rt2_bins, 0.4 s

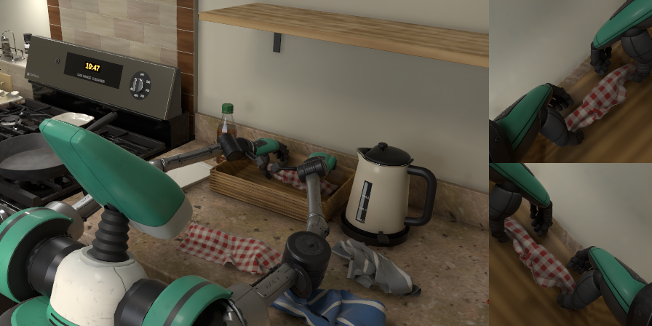R 871 -87 956, 53 7 -85, 80 28 52, 57, tips 15 6 124, 21 78 126, 4 78 125, -13 79 122, -28 81 109. L 869 51 955, 52 -12 -85, -81 25 -53, 57, tips 15 -7 124, 21 -79 125, 4 -79 125, -13 -79 121, -27 -81 109. Base. Camera -435 -627 1638, 77 47 -42, 54 -84 4

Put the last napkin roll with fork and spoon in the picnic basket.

0 126 128 146 128 128 128 106 128 133 129 128 129 128 128 129 128 128 130 128 128 129 128 127 128 146 128 128 128 108 128 124 129 128 127 128 128 127 128 128 127 128 128 127 128 128 128 128
